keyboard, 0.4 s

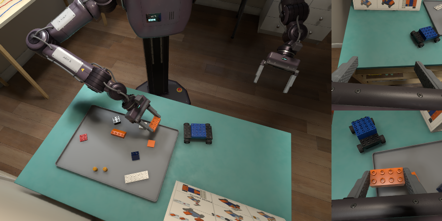R -50 718 368, 66 68 -30, -41 0 -91, 62. L 434 607 485, -33 64 -69, -90 0 44, 110. Base. Camera 807, 0 86 51, 100 0 0

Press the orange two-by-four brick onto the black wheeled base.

R> d89 r3 s9 q14 x11 L> d1
